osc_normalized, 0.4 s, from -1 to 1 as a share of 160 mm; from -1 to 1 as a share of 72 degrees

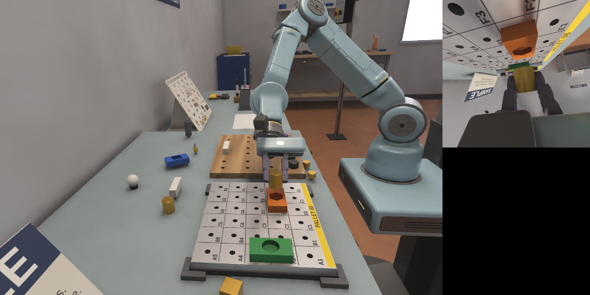R 458 301 74, 1 72 -70, -100 0 -1, 27. Base. Camera 489 820 359, 13 -92 -38, -99 -12 -5

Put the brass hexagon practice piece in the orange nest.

[-0.018, -0.004, -0.050, 0.000, -0.001, 0.005, 0.51, 0.000, 0.000, 0.000]
